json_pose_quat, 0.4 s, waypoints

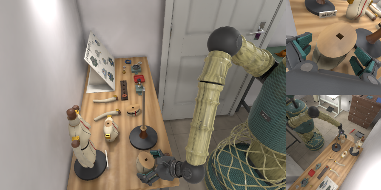R 828 42 819, 59 -56 -58, -69 -72 0, 112. Base. Camera 953 426 1614, -20 -71 -67, -96 27 0
{"arm": {"position": [0.828, 0.042, 0.819], "rotation": [0.170, 0.825, -0.332, 0.426], "gripper": 0.112}, "base": [0.000, 0.000, 0.000]}

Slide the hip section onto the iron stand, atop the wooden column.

{"arm": {"position": [0.828, 0.043, 0.817], "rotation": [0.169, 0.825, -0.331, 0.426], "gripper": 0.079}}
